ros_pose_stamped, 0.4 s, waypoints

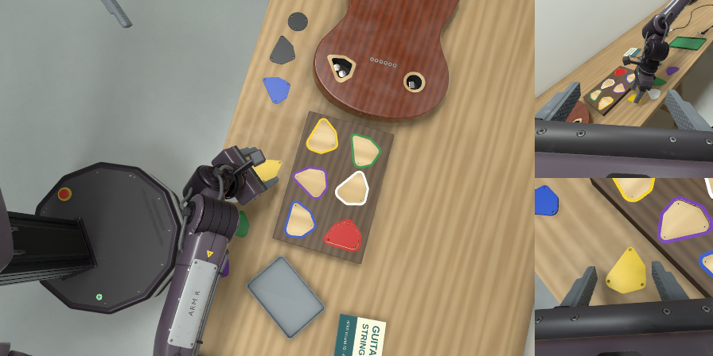R 560 -75 37, 56 14 -81, 24 -97 0, 70. L 478 199 328, 22 -93 -29, -91 -9 -39, 110. Camera 504 -238 993, 6 14 -99, 93 -37 0
right_pose: {position: {x: 0.5600, y: -0.0748, z: 0.0372}, orientation: {x: -0.945, y: -0.115, z: -0.303, w: 0.037}}
right_gripper: {position: 0.0703}
left_pose: {position: {x: 0.4784, y: 0.1993, z: 0.3283}, orientation: {x: 0.510, y: -0.619, z: 0.535, w: 0.263}}
left_gripper: {position: 0.1100}

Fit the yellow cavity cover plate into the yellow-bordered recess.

right_pose: {position: {x: 0.5575, y: -0.0758, z: 0.0151}, orientation: {x: -0.950, y: -0.086, z: -0.299, w: 0.027}}
left_pose: {position: {x: 0.4784, y: 0.1989, z: 0.3283}, orientation: {x: 0.510, y: -0.620, z: 0.535, w: 0.263}}
